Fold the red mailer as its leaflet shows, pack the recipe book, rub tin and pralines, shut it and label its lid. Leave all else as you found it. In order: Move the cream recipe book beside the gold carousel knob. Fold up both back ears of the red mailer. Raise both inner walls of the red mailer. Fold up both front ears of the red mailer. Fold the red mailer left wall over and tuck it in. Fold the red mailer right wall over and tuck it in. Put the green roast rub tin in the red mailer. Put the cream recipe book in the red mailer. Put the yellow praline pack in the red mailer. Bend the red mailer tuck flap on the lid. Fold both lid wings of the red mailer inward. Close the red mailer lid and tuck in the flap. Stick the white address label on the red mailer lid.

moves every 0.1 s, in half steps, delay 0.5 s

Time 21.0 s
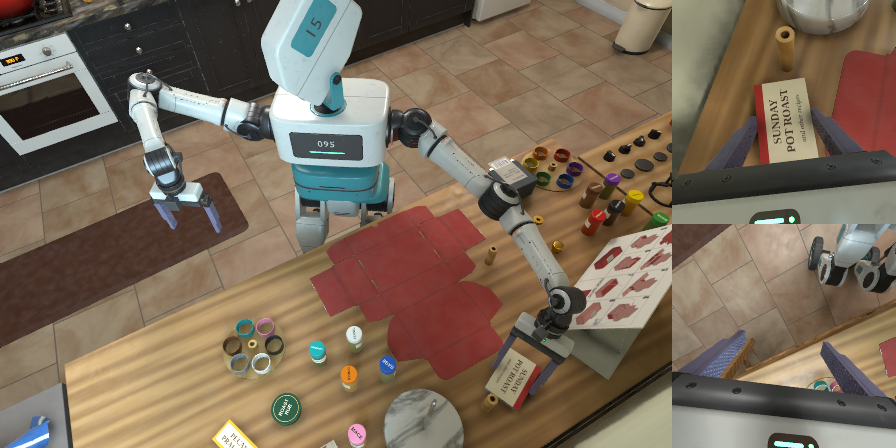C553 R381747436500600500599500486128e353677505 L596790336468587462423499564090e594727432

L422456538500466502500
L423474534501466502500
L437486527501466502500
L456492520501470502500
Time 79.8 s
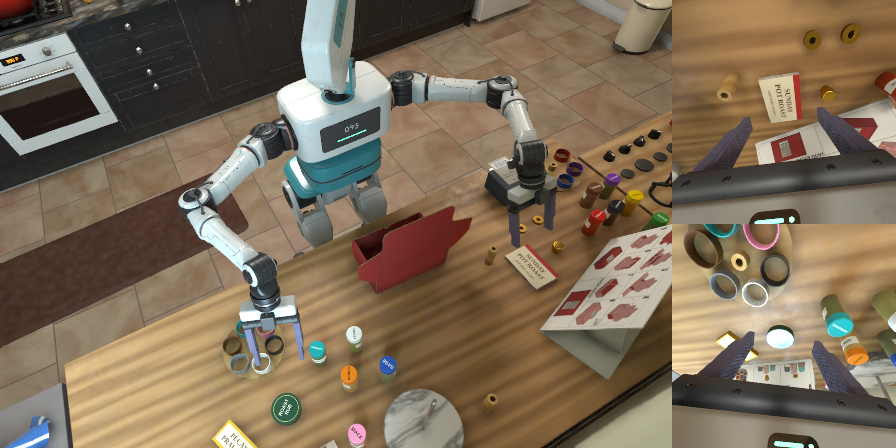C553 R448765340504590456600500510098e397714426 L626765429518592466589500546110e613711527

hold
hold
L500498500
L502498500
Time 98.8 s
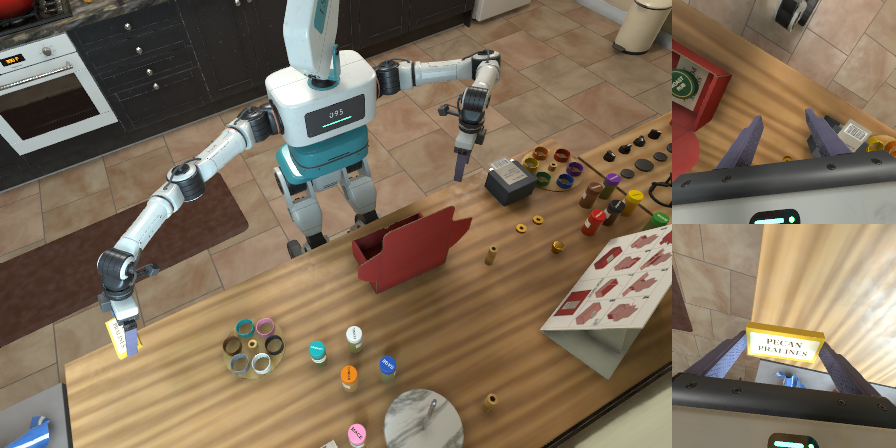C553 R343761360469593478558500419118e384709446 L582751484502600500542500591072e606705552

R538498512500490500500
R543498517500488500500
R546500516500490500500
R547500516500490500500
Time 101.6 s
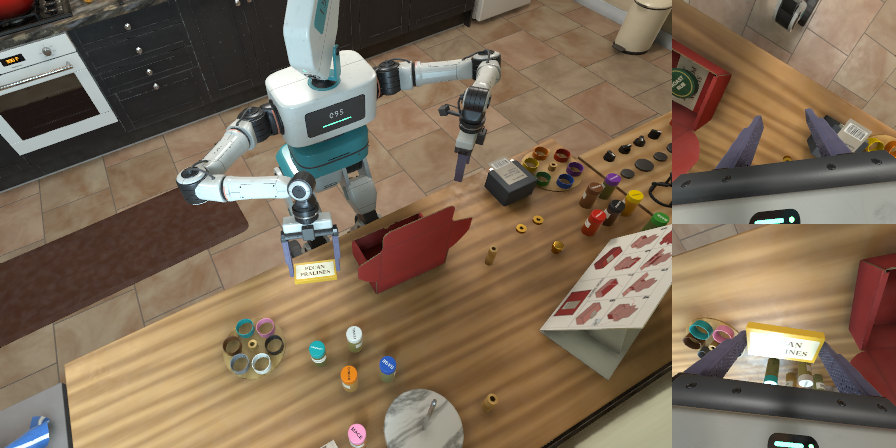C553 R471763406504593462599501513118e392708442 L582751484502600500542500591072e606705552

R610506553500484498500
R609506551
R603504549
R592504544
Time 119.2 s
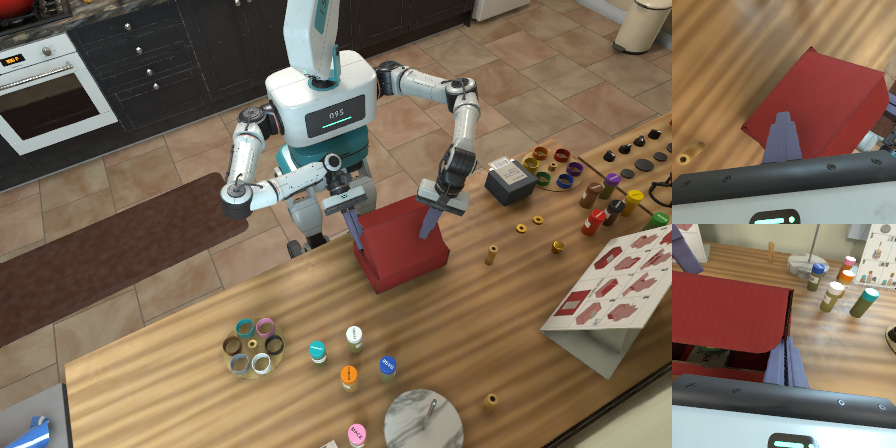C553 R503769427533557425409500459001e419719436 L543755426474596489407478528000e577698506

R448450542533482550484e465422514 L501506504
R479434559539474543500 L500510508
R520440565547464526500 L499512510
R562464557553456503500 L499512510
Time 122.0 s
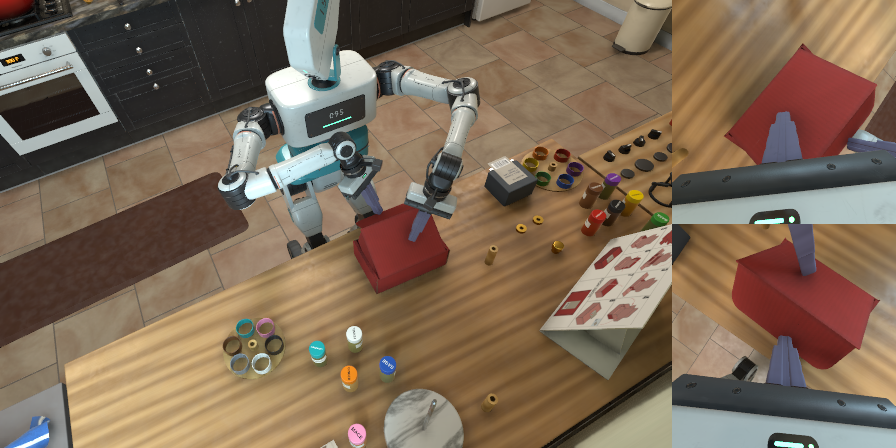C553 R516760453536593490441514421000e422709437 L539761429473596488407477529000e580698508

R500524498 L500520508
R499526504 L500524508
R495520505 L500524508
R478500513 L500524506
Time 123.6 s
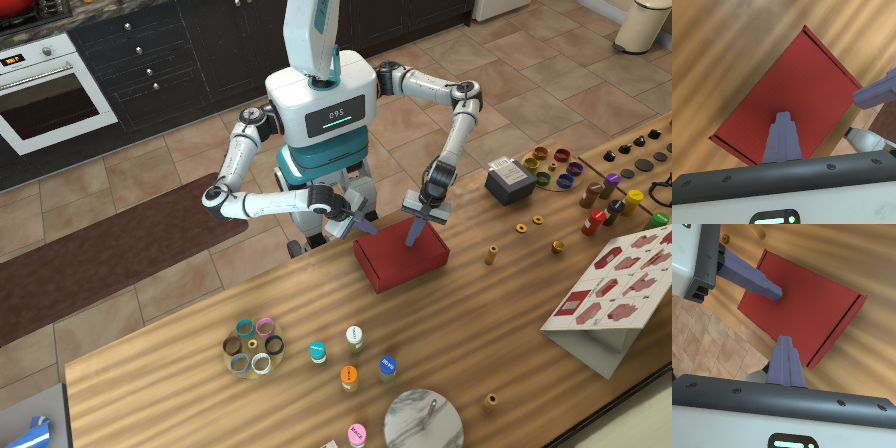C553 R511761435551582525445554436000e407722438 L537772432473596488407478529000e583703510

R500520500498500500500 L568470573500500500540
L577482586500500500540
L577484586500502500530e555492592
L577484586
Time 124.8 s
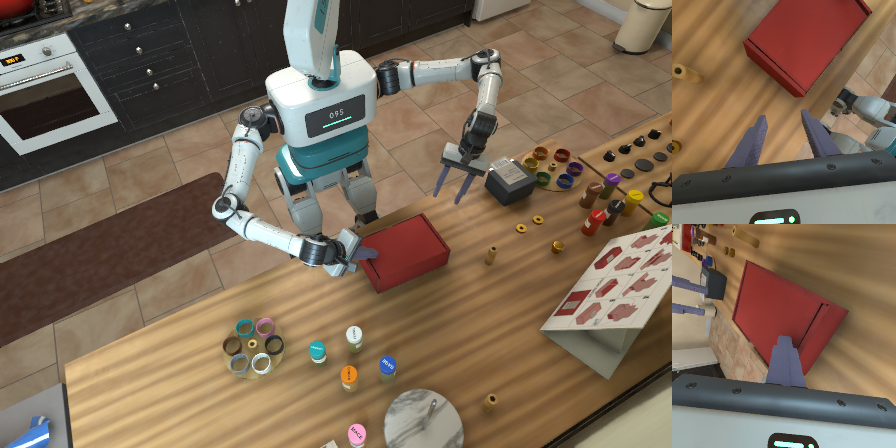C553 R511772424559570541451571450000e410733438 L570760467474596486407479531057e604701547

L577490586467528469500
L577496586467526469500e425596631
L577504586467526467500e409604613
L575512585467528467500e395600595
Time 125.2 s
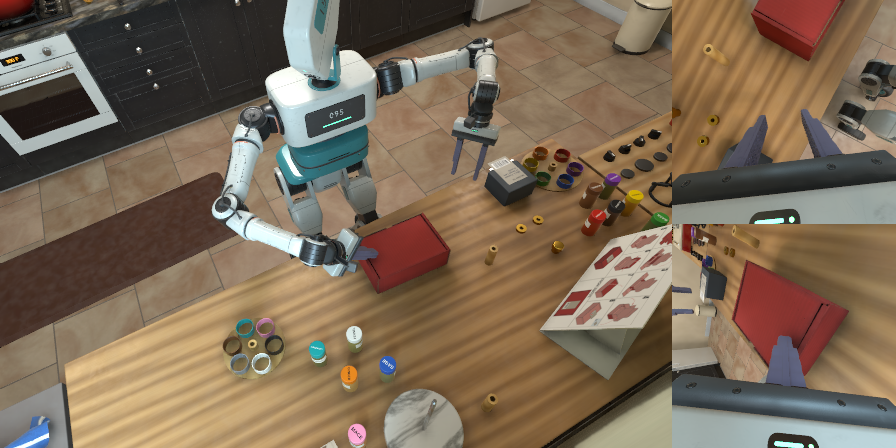C553 R511772424559570541451571450000e410733438 L587757487490594468413507548057e607709576

L575518585467528467500e391592571
L570524580467528467500e400586545
L561526569465528466500e417580518
L547524551465528466500e436572498
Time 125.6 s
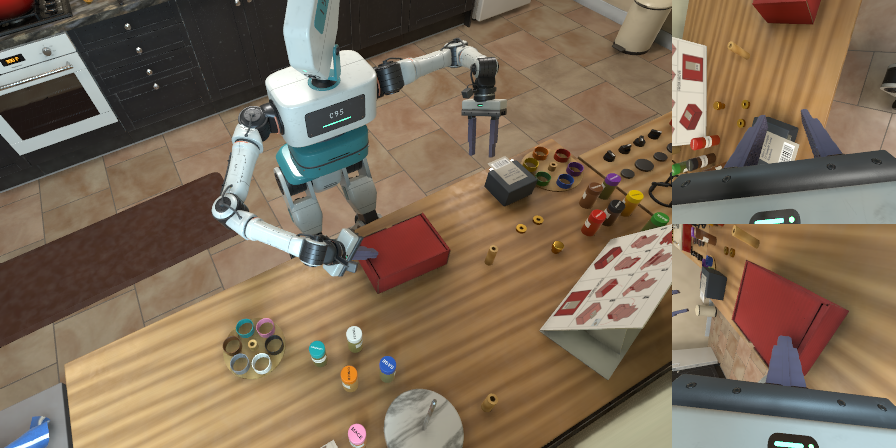C553 R511772424559570541451571450000e410733438 L604755506503583444430541558057e595727608

L534518536469526469500e460560486
L518510519482516481500
hold
L500500498500500498500
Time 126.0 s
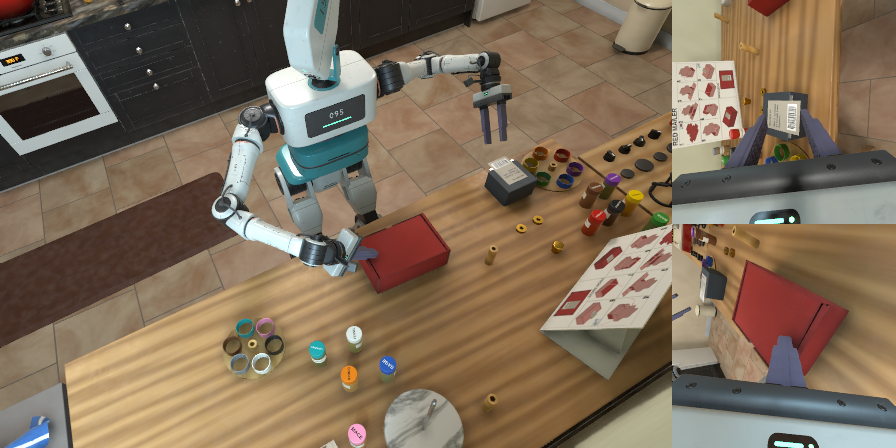C553 R511772424559569541451571450000e410734438 L620759524508564423456571555057e572748624

hold
L500500500
L499502498
L501514482
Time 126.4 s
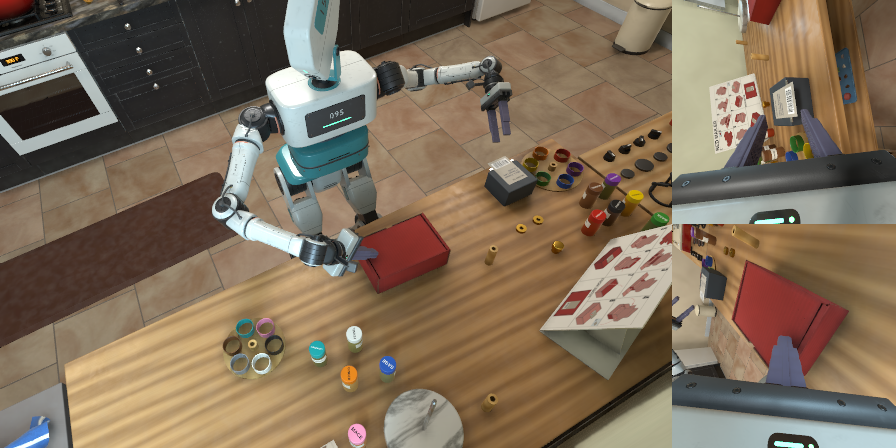C553 R511772424559570541451571450000e410734438 L626762531505546411478587544057e562761622

L501526463
L501532455e511494497
L501532455e514482503
L502528459e516474508
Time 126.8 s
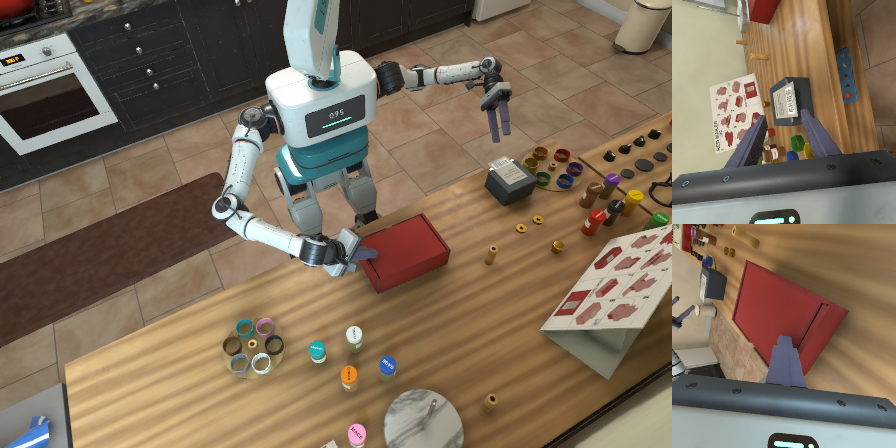C553 R511772424559570541451571450000e410734438 L626762531505546412478587544057e562761622

L503522464e519472507
L503514474
L502508486500500500460
L500504494500500500460
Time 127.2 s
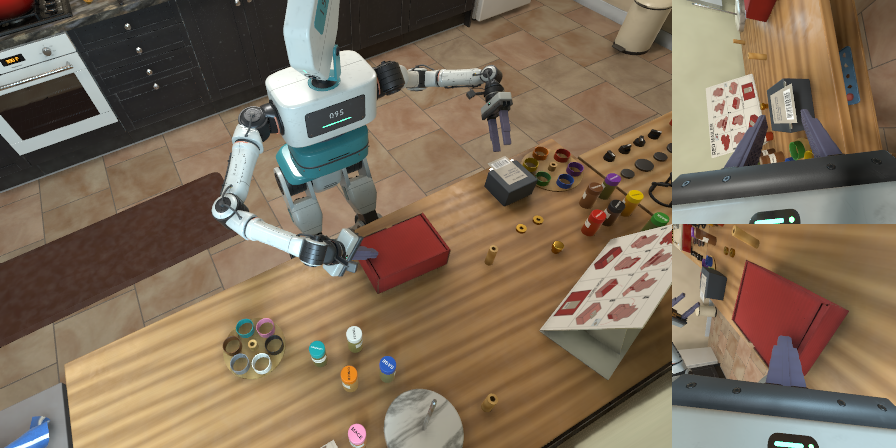C553 R511772424559570541451571450000e410734438 L626768523505547412478587545057e563761622

L500502498500500500460
L500500498500500500460
L500500498500500500477
L500500500
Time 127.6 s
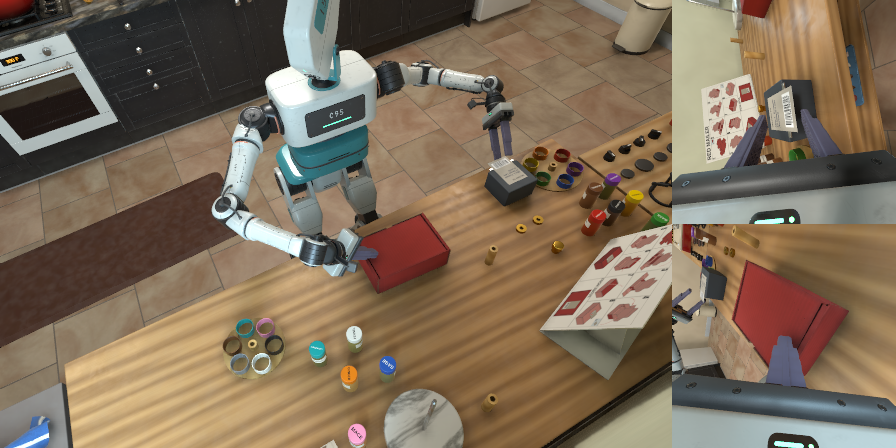C553 R511772424559570541451571450000e410733438 L627772516505547412478587545057e567756623

hold
hold
hold
hold
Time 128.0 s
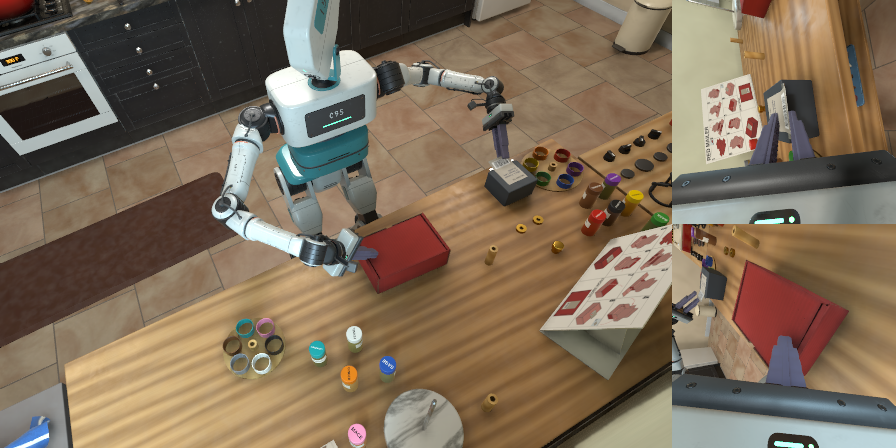C553 R511772424559570541451571450000e410733438 L627772515505546412478587544017e567756622

L500498500
L500484498
L503464495
L502426490e528474497
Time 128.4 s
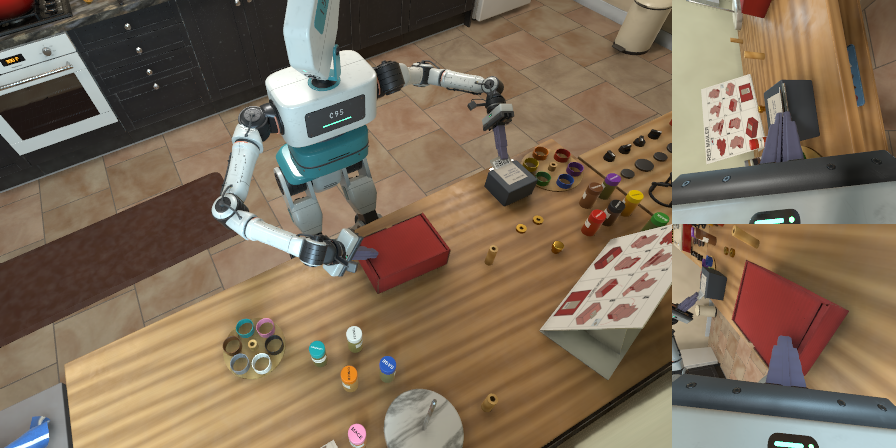C553 R511772424559569541451571450000e410733438 L627772515505546412478587544000e567756622

L498394483502500500500e541464492
L487388462509500504500e563444481
L477402438516502508500e581426467
L464432414520502509500e587416450
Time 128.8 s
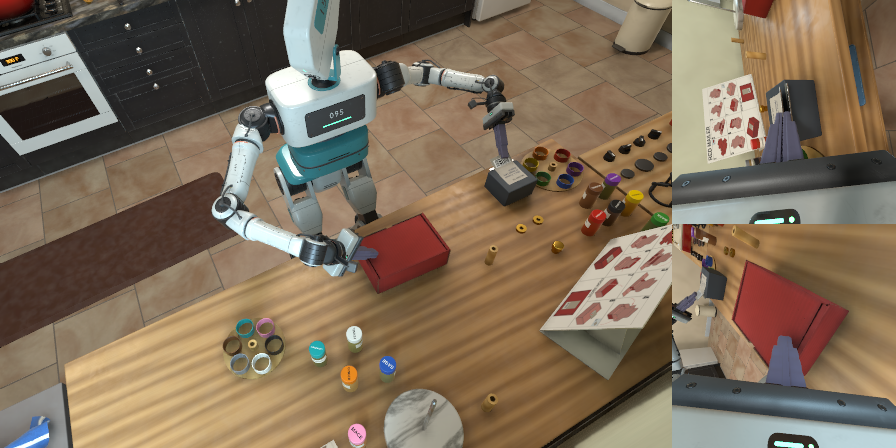C553 R511772424559570541451571450000e410733438 L627769515505546412478587544000e568755622

L456462398524502510500e585412433
L450482388524502512500e579412419
L447494385522502512500
L444500387522502512500
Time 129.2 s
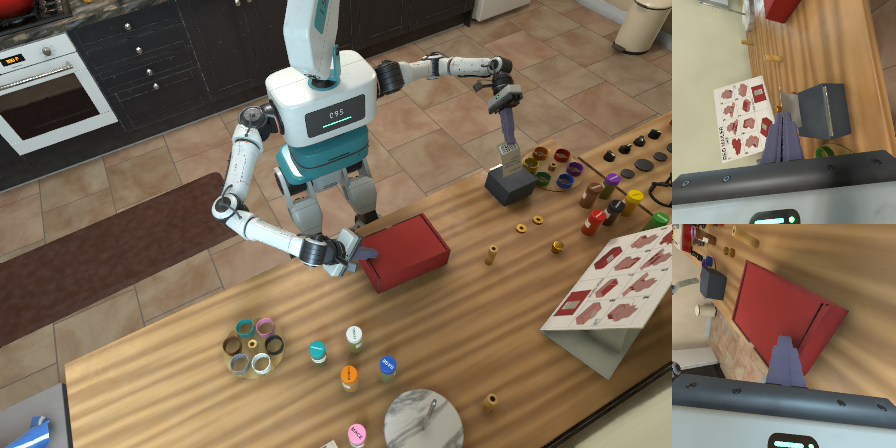C553 R511772424559570541451571450000e410733438 L625748509504551414476584549000e577747620

L442502388522502510500
L434502394518500509500
L422504403511500507500
L410506415503500503500e503452416
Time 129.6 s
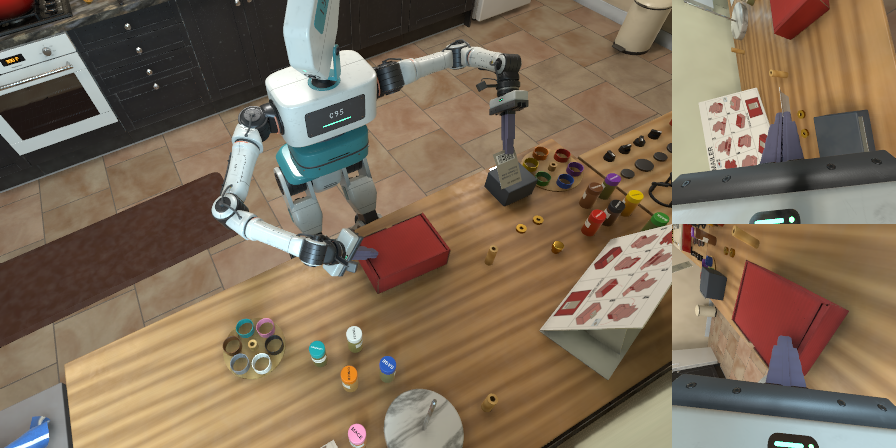C553 R511772424559570541451571450000e410733438 L615740486497566425471571564000e596727606

L403506426e496456427
L394506438e493462432
L388510446e489464431
L386510452
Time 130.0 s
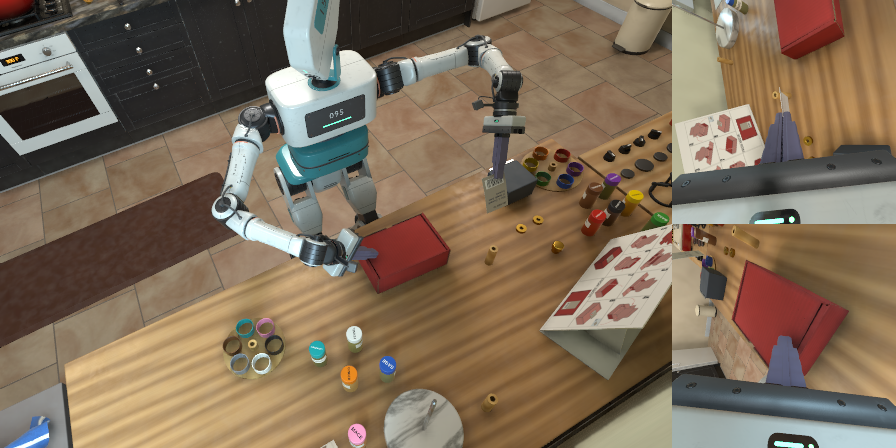C553 R511772424559570541451571450000e410733438 L601740462491577436467558574000e606709581

L384510454
L384508454
L386508454e458462413
L395508457e453466418
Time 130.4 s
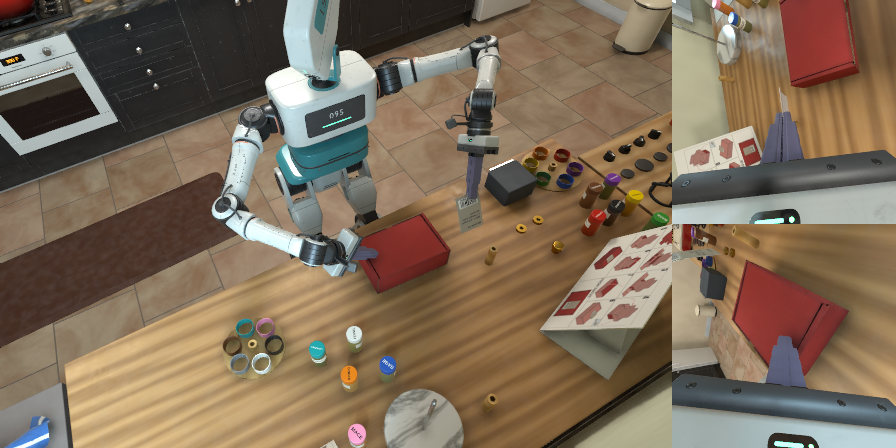C553 R511772424559570541451571450000e410734438 L578742447491577437467557575000e606699563

L409508462e455476426
L429506471e462484445
L450504479
L474502489
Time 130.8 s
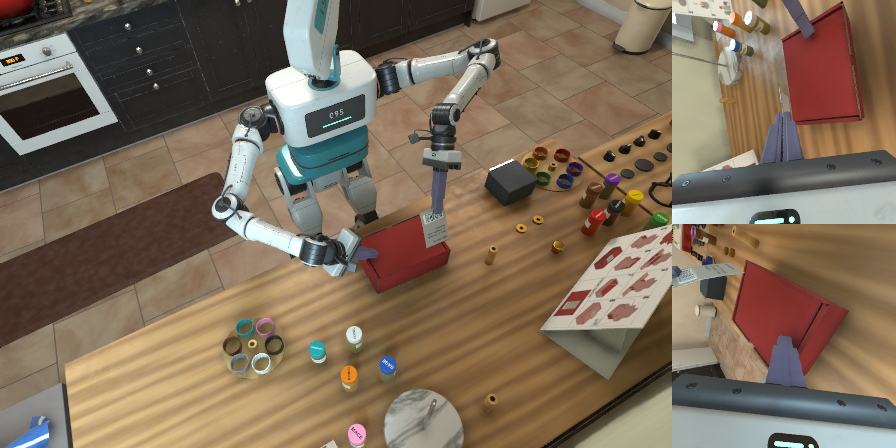C553 R511772424559570541451571450000e410733438 L552744436491577437467557575000e600691545

L493502496
hold
hold
hold
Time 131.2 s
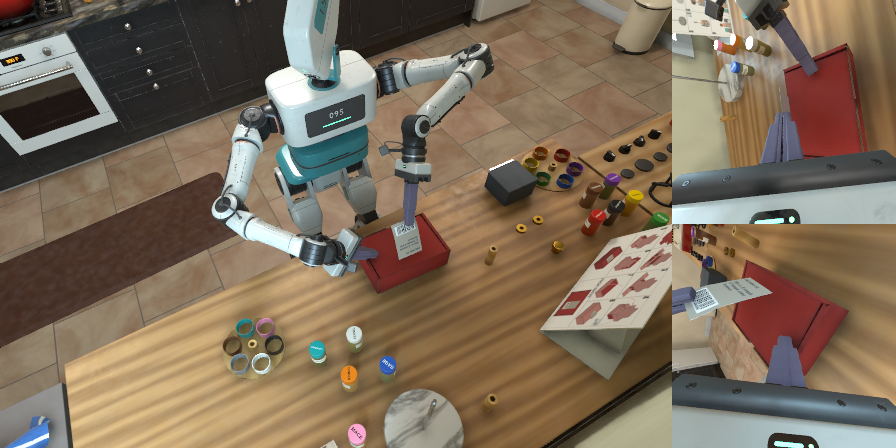C553 R511772424559569541451571450000e410733438 L534745429491577437467557575000e590685529

hold
L500522502
L497540503
L500536502
L500522500
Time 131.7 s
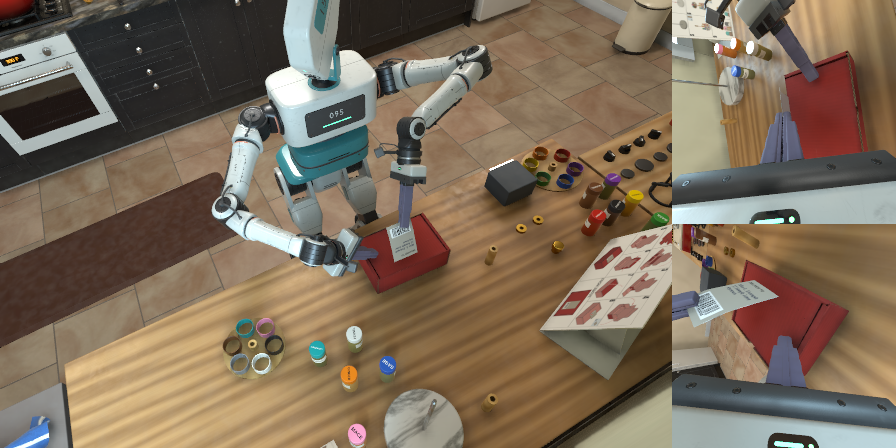C553 R511772424559570541451571450000e410733438 L532746428491577437467558575000e588685526

L495520511
L487524526
L486530530
L489536528
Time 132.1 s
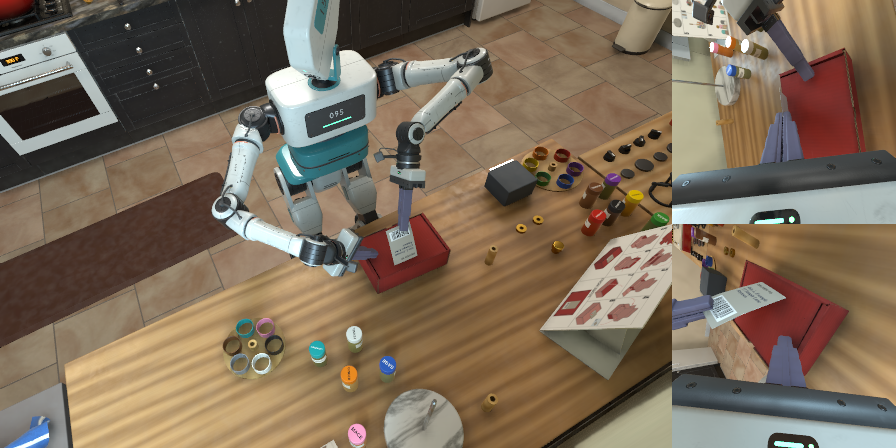C553 R511772424559570541451571450000e410733438 L531751429491577437467557575000e589686525

L490538522e502508499
L493538519e501508496
L495534513
L496528507
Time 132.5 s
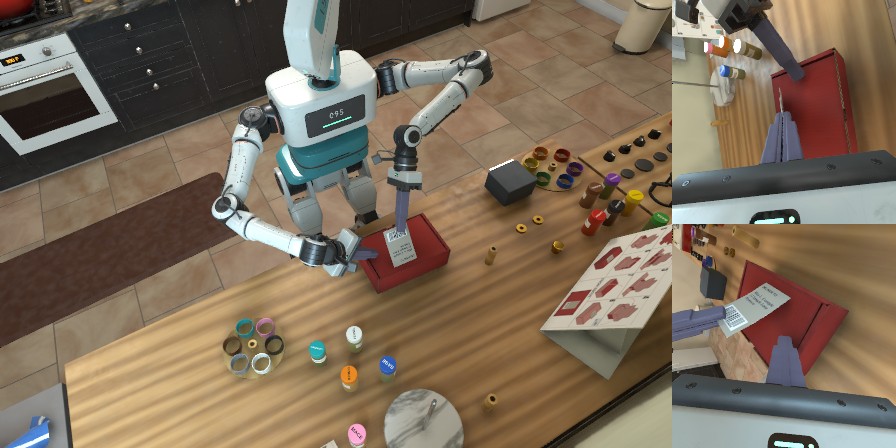C553 R511772424559570541451571450000e410733438 L529756432491577436467558575000e590688525

L497520503
L500510500500500500526
hold
L500502500
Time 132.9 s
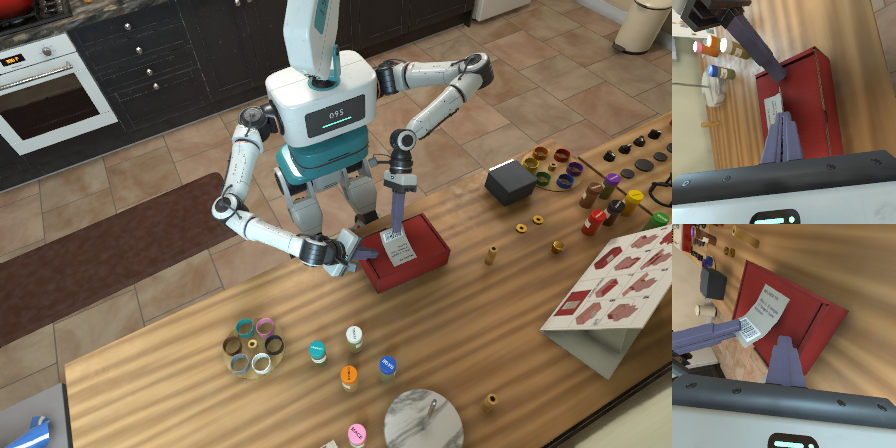C553 R511772424559569541451571450000e410734438 L528764437491577437467558575000e590690525

hold
hold
hold
L500500502
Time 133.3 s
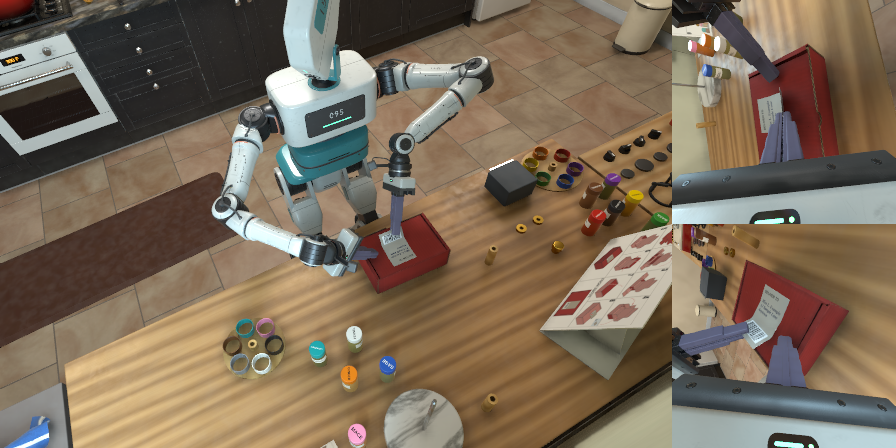C553 R511772424559570541451571450000e410733438 L527768438491577436467558575000e591692524

L494498517
L485496533
L481496543
L481494541
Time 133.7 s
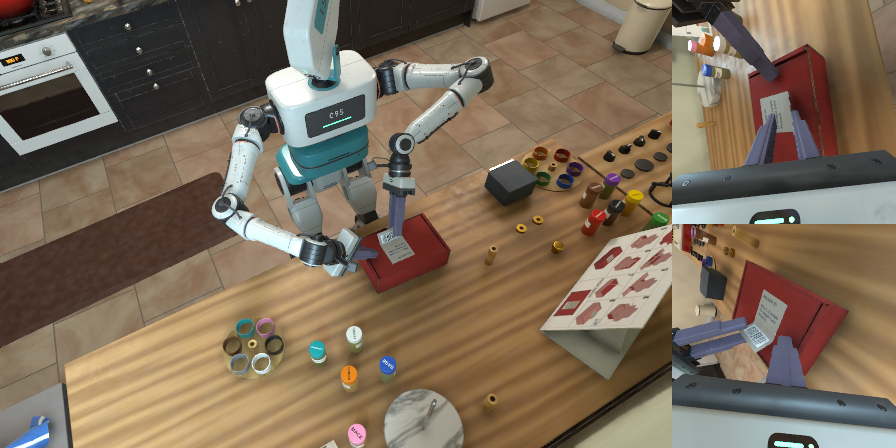C553 R511772424559570541451571450000e410733438 L527768438491577436467558575026e591693523

L490496524
R500506500
L500502500
hold
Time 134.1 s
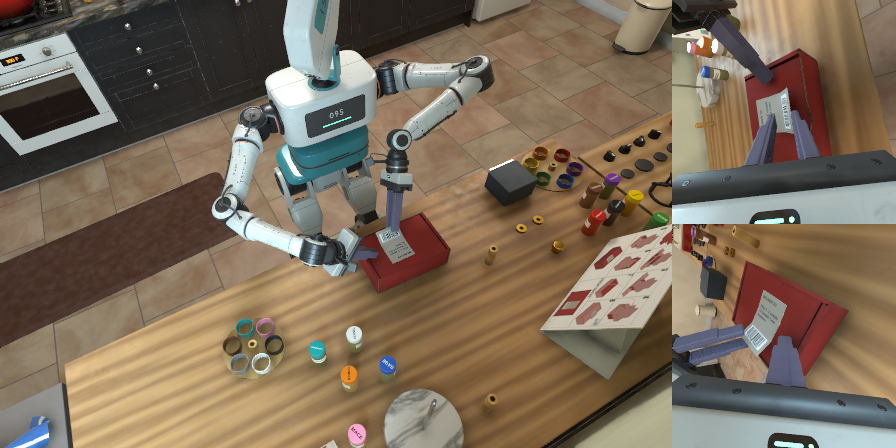C553 R511772424559569541451571450000e410733438 L525767443491577437466558575026e591692524

hold
hold
hold
L500502498
hold
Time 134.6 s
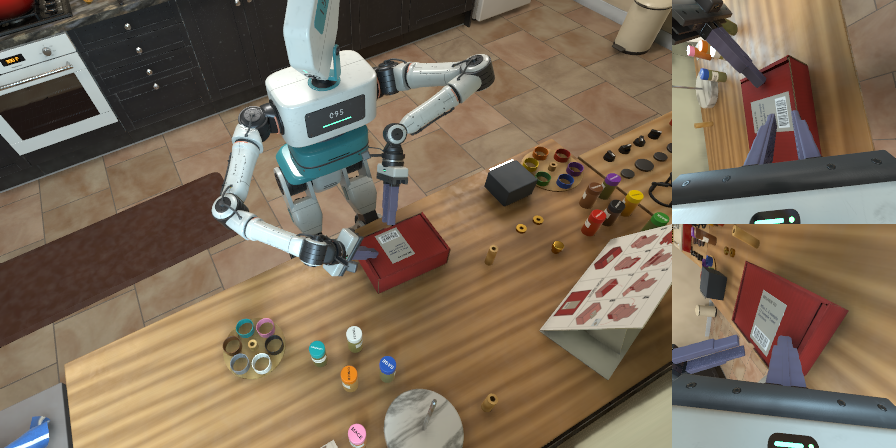C553 R511772424559569541451571450000e410734438 L523766447491577436467558575026e592692525

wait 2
L481502485513498505500e477484478
L467506469524498510500
L485506453517500506500
L513510448505500503500
L518518461
L509526482
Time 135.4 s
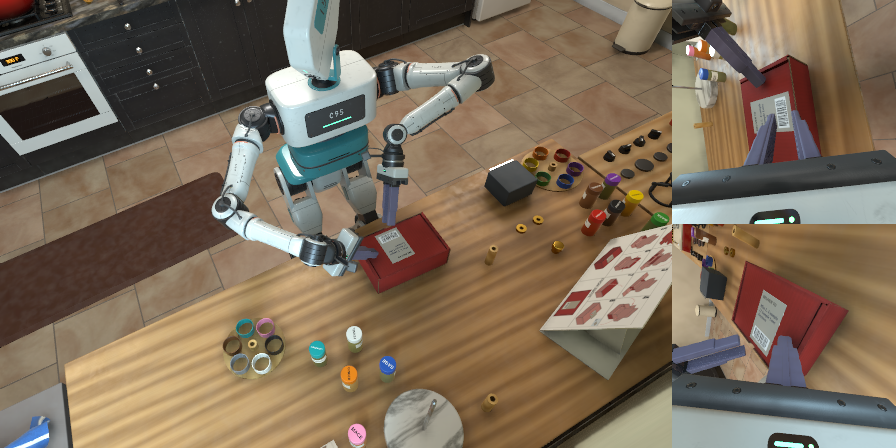C553 R511772424559570541451571450000e410734438 L523767447491577437467558575026e592692525

L503518495
L500510498
hold
L500508498
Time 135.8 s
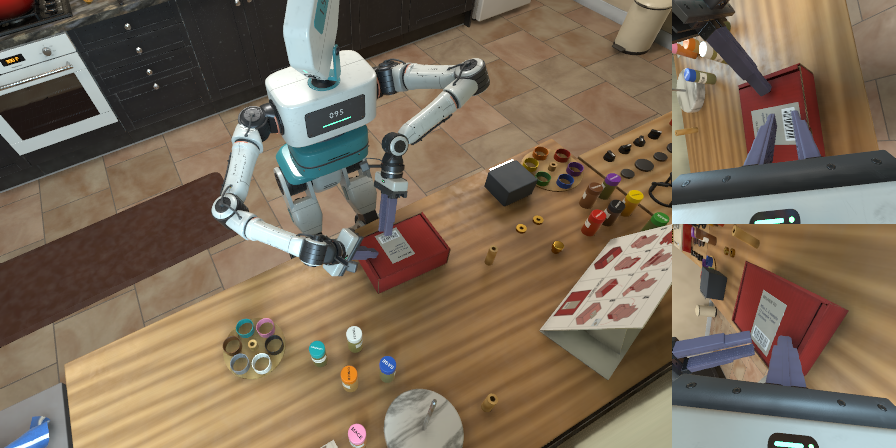C553 R511772424559569541451571450000e410733438 L521768438487583446463547580026e586691519

L504496493
L508484484
L518484461
L523494450e489502487
L518512463
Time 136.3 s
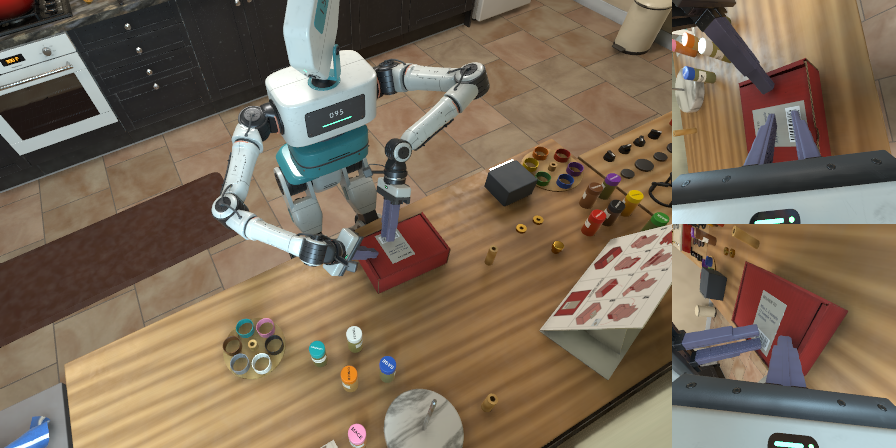C553 R511772424559570541451571450000e410733438 L521771436487583446463547580026e587693518

L506522483
L501518496
L501510496
hold
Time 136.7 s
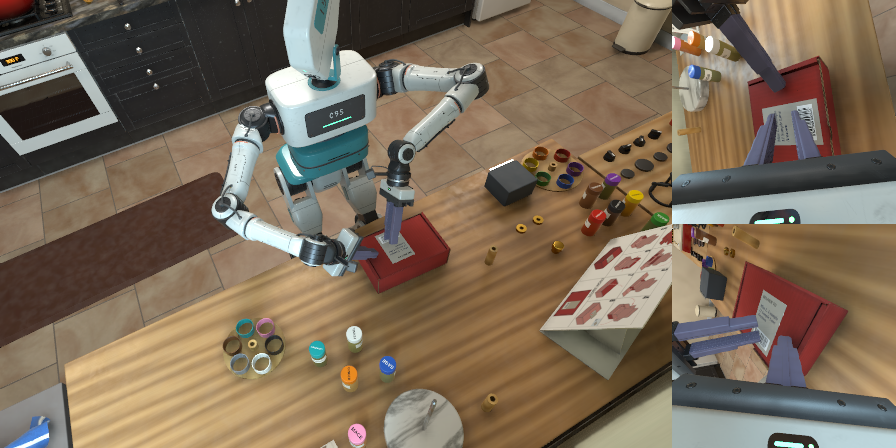C553 R511772424559570541451571450000e410733438 L524768430487583446463547580026e586693517

L501508496
L504496493
L508484484
L518484461
L522494448
L516512461
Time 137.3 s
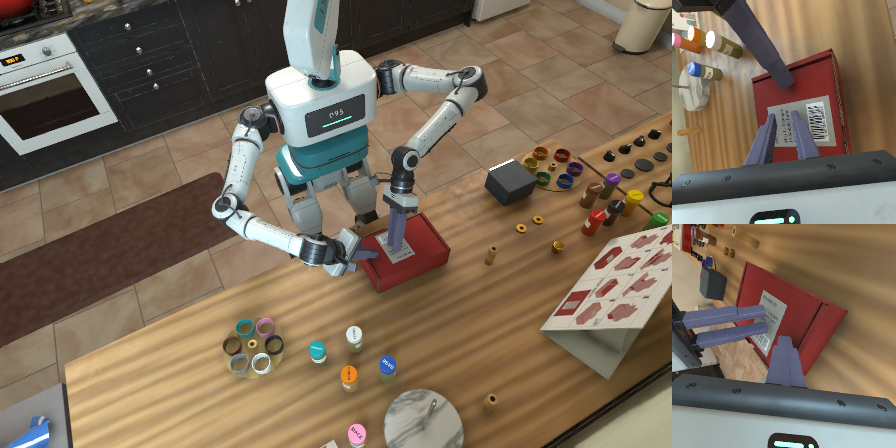C553 R511772424559570541451571450000e410733438 L526770427487583446463547580026e585695515

L508524484
L503516495
L502510499
hold
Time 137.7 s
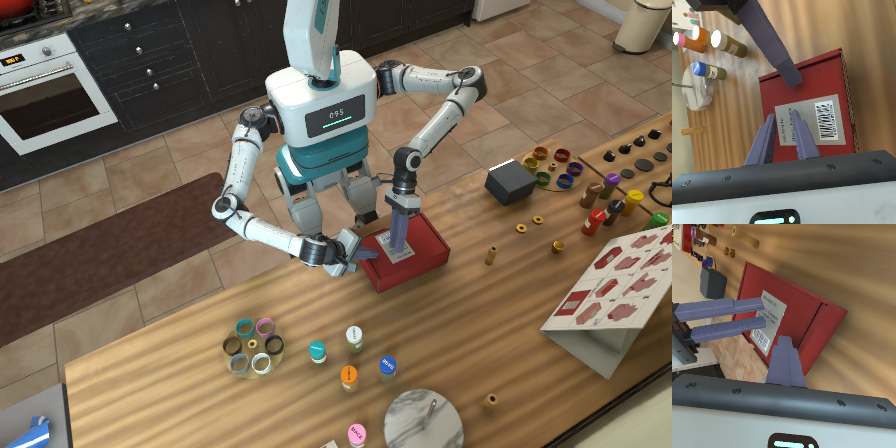C553 R511772424559570541451571450000e410734438 L528768423487583446463547580026e584695515

hold
R494460500 L511464507
R485418500501500502540 L522422518500500498534
R461406498500500502540 L540418545e533460558
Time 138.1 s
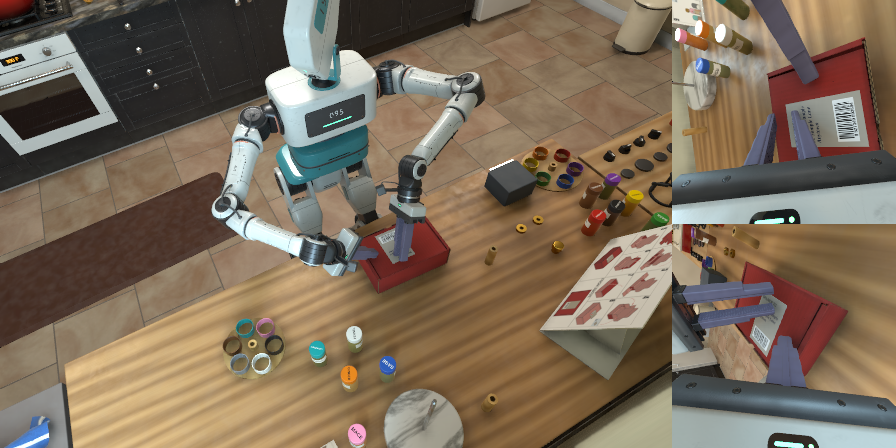C553 R511772424559570541451571450000e410733438 L530770418487583446463547580026e583697512

R433422495500500500540 L561444569e549474581
R415438493500500500540e437470511 L573464579e557492593
R407450493500498500540 L574472581e555502599
R403454494500498500540 L574474583e548510601
R409458493502500500520 L576476583e542516604
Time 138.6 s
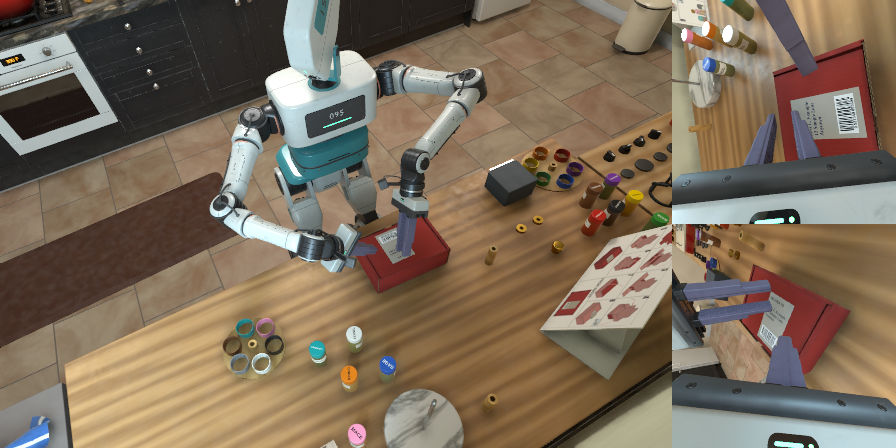C553 R510763424559570541450571450000e409730438 L532762419487583446463547580026e585694516

R445474496 L576476583e533522604
R484492500 L576476583e527530604
L578478584e519534604
L571478578
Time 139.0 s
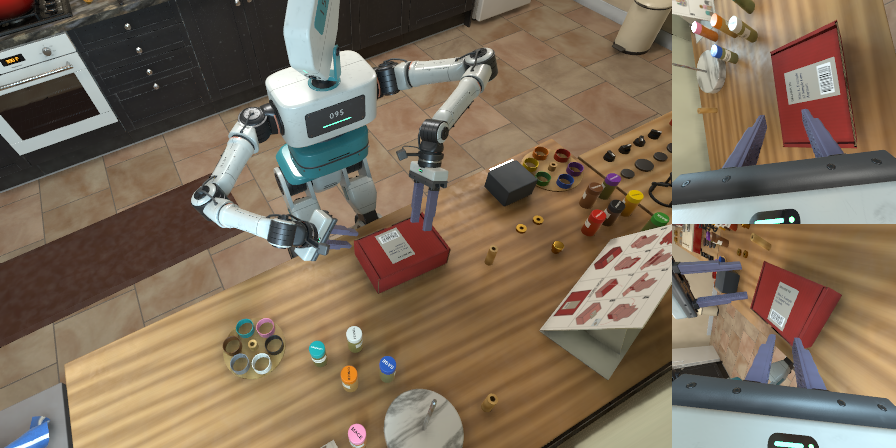C553 R493749423559570540450571450039e397723440 L547752436487583445464548580060e597691535

L541486548
L514496516
hold
hold
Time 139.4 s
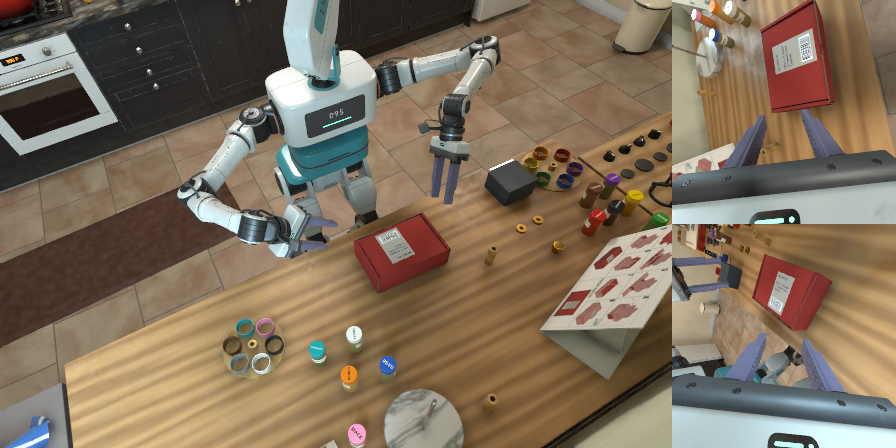C553 R480743422559570541450571450059e389721443 L563746454487583445463548580060e605696559

hold
hold
hold
hold
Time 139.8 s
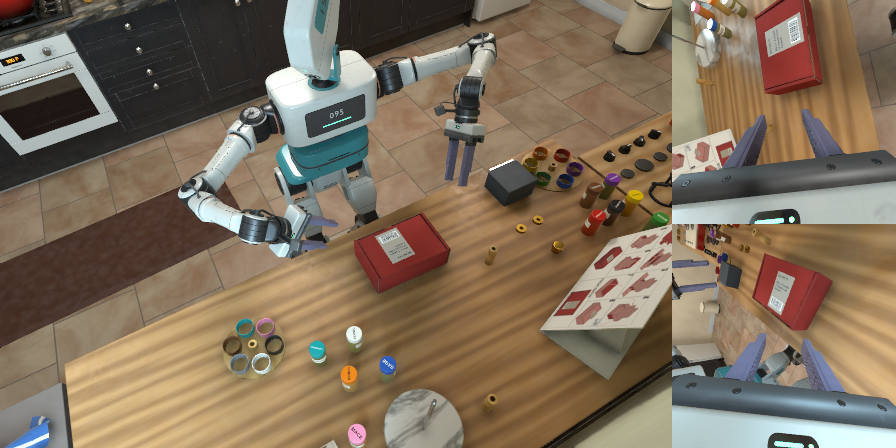C553 R480743422559570541450571450059e389721443 L573743465487583445464547580060e606701571

hold
hold
hold
hold
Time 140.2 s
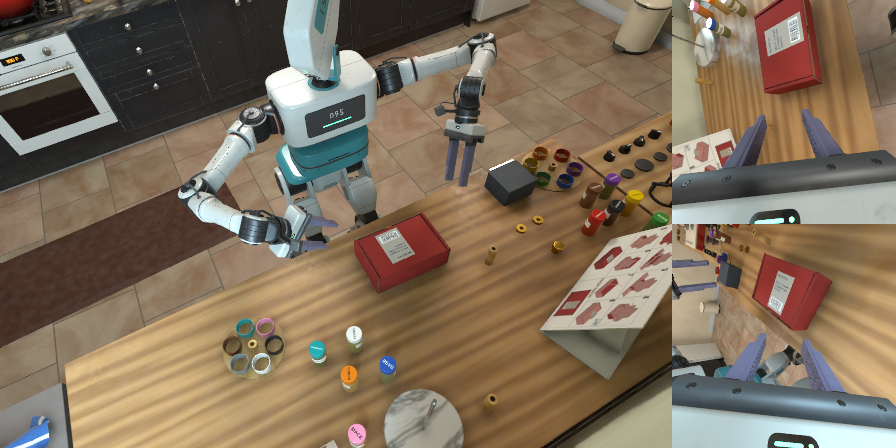C553 R480743422559570541450571450059e389721443 L573743465487583446464547580060e606701571

hold
hold
hold
hold
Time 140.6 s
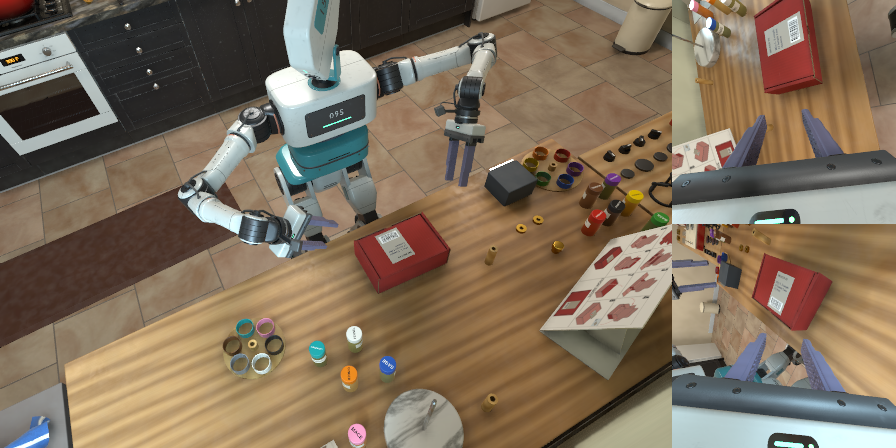C553 R480743422559570541450571450059e389721443 L573743465487583446464547580060e606701571

done
